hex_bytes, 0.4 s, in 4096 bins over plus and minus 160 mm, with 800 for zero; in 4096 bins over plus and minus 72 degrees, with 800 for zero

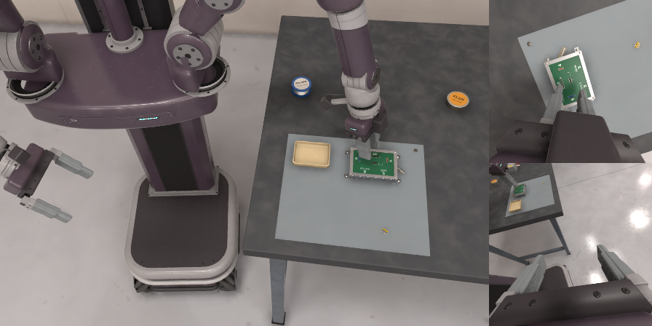R -396 816 481, 73 66 -18, -23 0 -97, 94. L 235 937 653, 20 97 -16, -61 0 -79, 29. Camera 999, -5 83 55, 100 6 0

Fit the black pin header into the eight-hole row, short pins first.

80080080080080080000089979A83C6ED801C45B06
